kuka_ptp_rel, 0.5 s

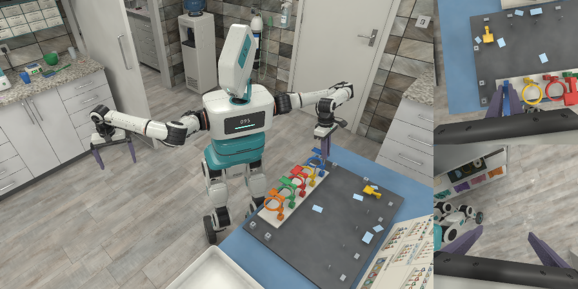R joints 117 16 67 97 62 100 59, 171 -604 235, 0 0 -100, 0 -100 0, 128. L joints 129 78 -103 132 -79 102 -97, 344 337 162, 18 10 -98, 50 -87 0, 14. Torso joints 326. Base. Camera 1174 -387 1079, -75 18 -64, 27 96 -5

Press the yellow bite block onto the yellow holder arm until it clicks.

L: PTP_REL {A1 -0.04, A2 -0.11, A3 -0.01, A4 -0.07, A5 -0.01, A6 -0.04, A7 0.03}
L: GRIP(34.5)
